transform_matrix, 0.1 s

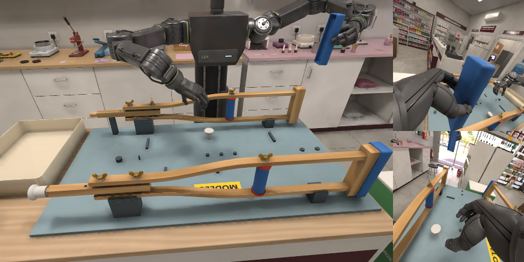R 507 -139 205, -37 10 -92, 27 96 0, 50, tips 13 8 104, 18 71 105, 3 71 105, -10 71 102, -22 69 93. L 390 377 379, -2 -89 -46, -100 4 -5, 39, tips 16 -12 105, 19 -64 105, 5 -64 105, -9 -36 47, -18 -35 43. Base. Camera 1205 -183 551, -83 6 -55, 8 100 -1
right matrix: -0.892 0.266 -0.367 0.507 0.245 0.964 0.101 -0.139 0.381 0.000 -0.925 0.205; gripper: 0.050; thumb: 0.013 0.008 0.104; index: 0.018 0.071 0.105; middle: 0.003 0.071 0.105; ring: -0.010 0.071 0.102; little: -0.022 0.069 0.093
left matrix: -0.067 -0.998 -0.015 0.390 -0.459 0.044 -0.887 0.377 0.886 -0.053 -0.461 0.379; gripper: 0.039; thumb: 0.016 -0.012 0.105; index: 0.019 -0.064 0.105; middle: 0.005 -0.064 0.105; ring: -0.009 -0.036 0.047; little: -0.018 -0.035 0.043
base: 0.000 0.000 0.000

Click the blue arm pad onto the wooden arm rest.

right matrix: -0.895 0.260 -0.363 0.508 0.240 0.965 0.102 -0.140 0.377 0.004 -0.926 0.203; little: -0.023 0.072 0.092
left matrix: -0.049 -0.999 -0.016 0.389 -0.480 0.037 -0.876 0.384 0.876 -0.036 -0.481 0.308; gripper: 0.024; thumb: 0.020 -0.066 0.076; index: 0.017 -0.034 0.095; middle: 0.004 -0.034 0.092
